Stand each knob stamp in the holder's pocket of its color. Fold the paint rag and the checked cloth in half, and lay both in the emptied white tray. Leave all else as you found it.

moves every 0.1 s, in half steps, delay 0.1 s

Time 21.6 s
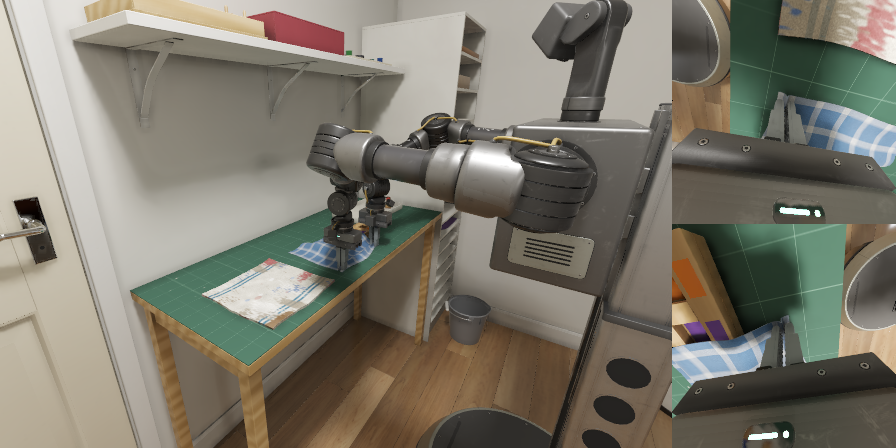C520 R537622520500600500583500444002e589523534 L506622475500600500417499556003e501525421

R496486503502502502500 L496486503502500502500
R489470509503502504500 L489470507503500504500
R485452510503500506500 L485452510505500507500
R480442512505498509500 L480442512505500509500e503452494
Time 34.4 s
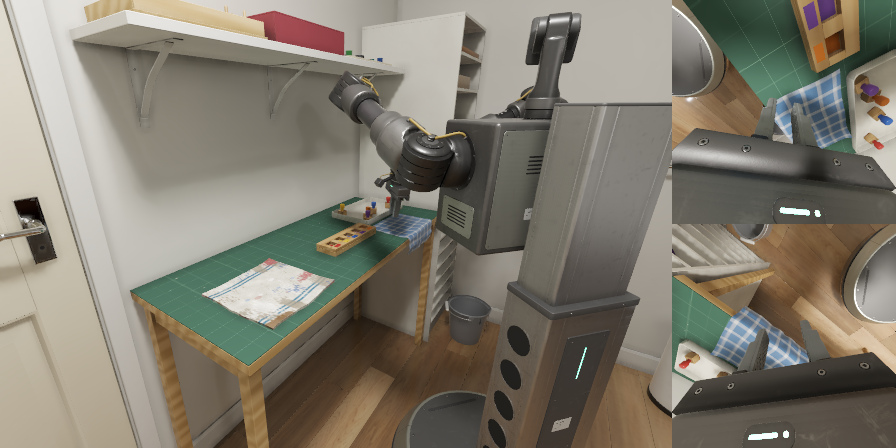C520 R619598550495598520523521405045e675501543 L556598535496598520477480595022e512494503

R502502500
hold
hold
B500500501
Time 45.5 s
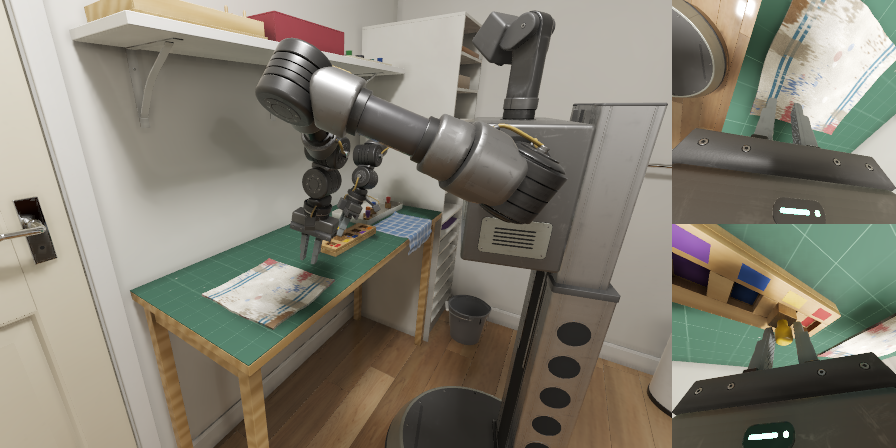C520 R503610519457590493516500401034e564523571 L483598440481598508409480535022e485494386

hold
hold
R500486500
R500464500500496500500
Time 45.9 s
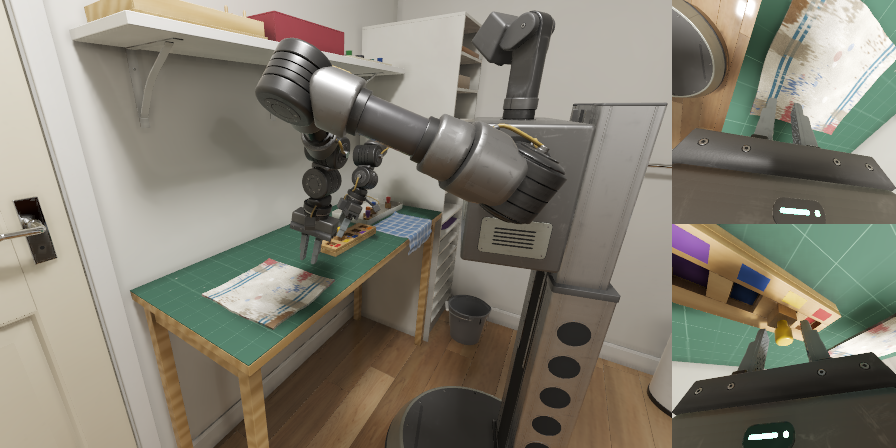C520 R503610519457590493516500401045e564523571 L483598440481598508409480535022e485494386

R508452515500494500500
R520456545500490500500
R533470573498488500500e585486545
R539490590498488500500
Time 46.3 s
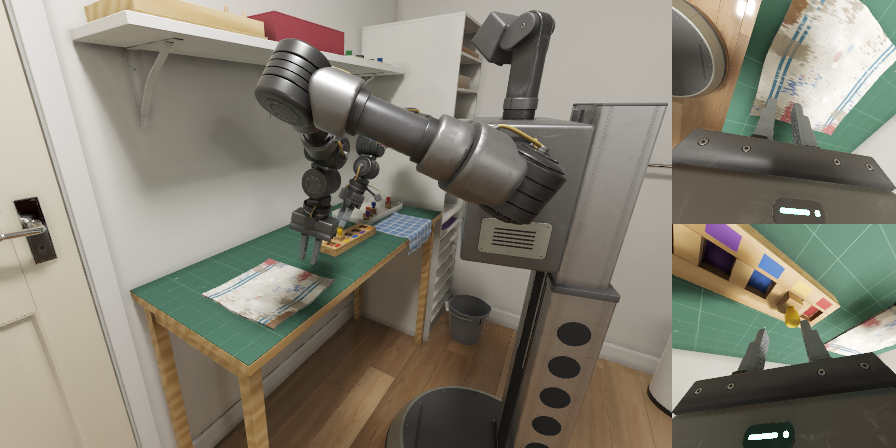C520 R506601525457590491521500402045e571518574 L483598440481598508408480535022e485494386

R542502596500490500500
R544506596500490500500
R544504596500488500500
R544504596500488500500
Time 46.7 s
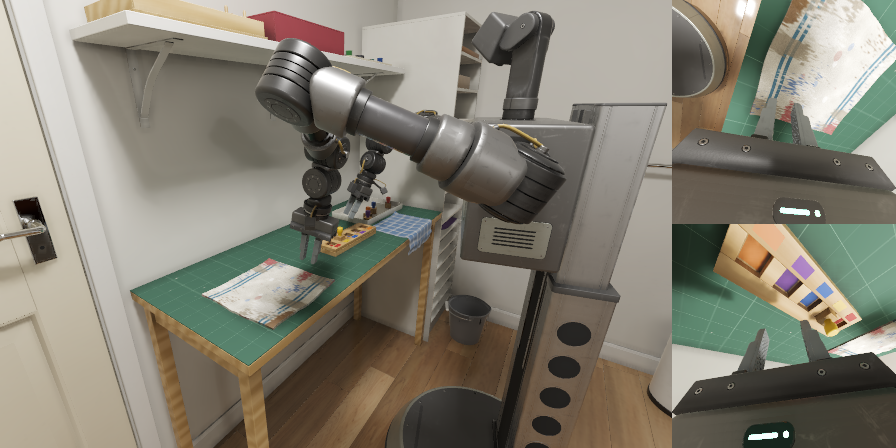C520 R515601544458590487529499404045e591520583 L483598440481598508409480535022e485494386

R542504596500490500500e581510517
R544504598500490500500e575506512
R544504596502488500500e564504506
R544504596502488500500
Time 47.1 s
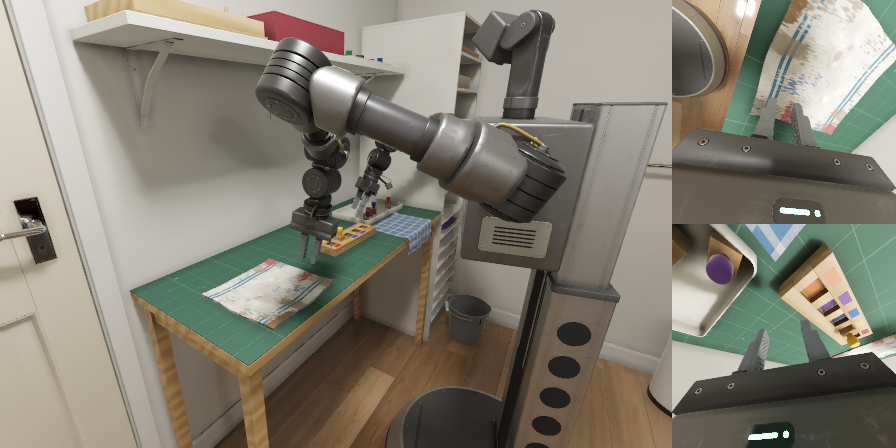C520 R524602565459590483537499407045e609523587 L483598440481598508409480535022e485494386

R542502596500490500500
R542504596500490500500
R542504596502490500500
R542504596502490498500
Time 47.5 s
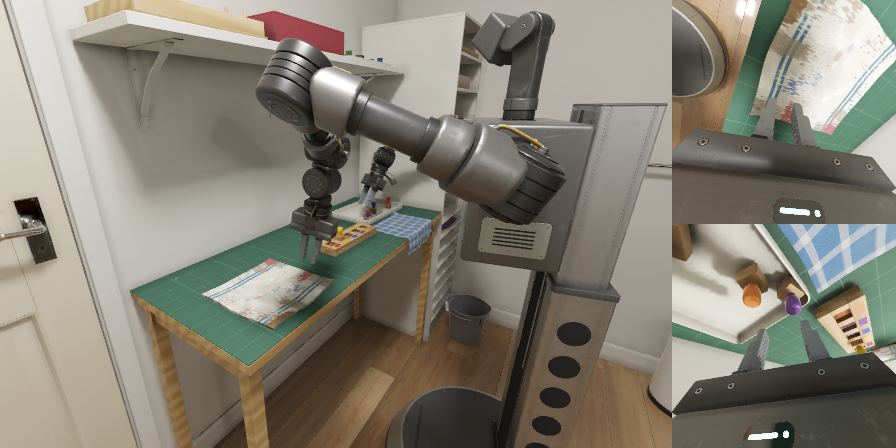C520 R533603585460589480544500410045e619525588 L483598440481598508409480535022e486494386

R542504596500490500500
R540504594500488500500e490492501
R538504582502490500500
R528502566502492500500
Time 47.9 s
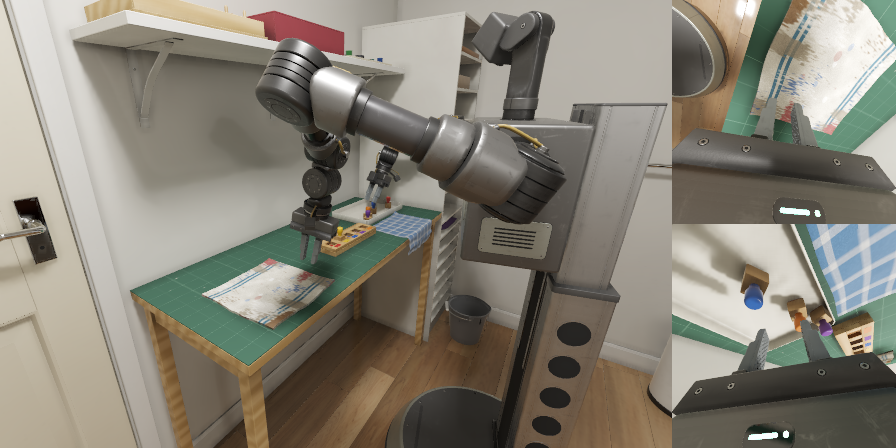C520 R542604605462589477551500414045e620525588 L483598440481598508409480535022e485494386

R519502541
hold
hold
hold
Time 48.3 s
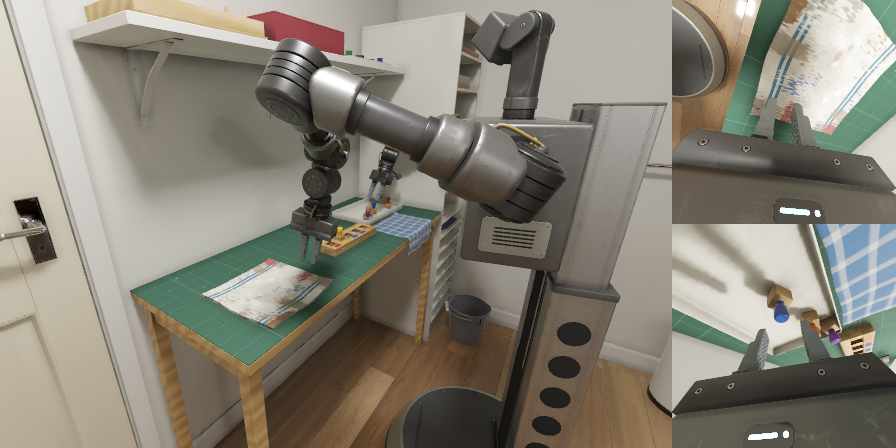C520 R545604612462590476553500415045e617524588 L483598440481598508409480535022e485494386

R500500500
R500504500
R500520500500500498500
R500536500
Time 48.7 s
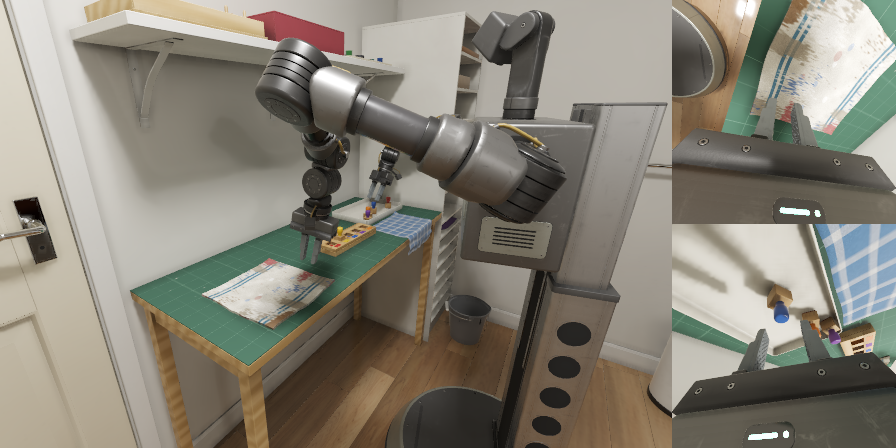C520 R545605612462590476553500415045e617524588 L483598440481598508409480535022e485494386

R500542500
R500538502
R500524500
hold
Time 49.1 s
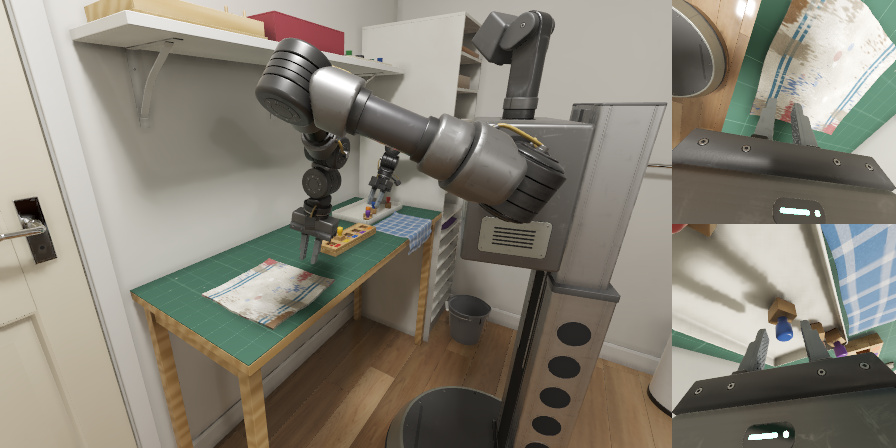C520 R545613612463590476553500415045e615527588 L483598441481598508409480535022e485494386

hold
R502498500500500500460
R502500500500500500460
R500500500500500500460
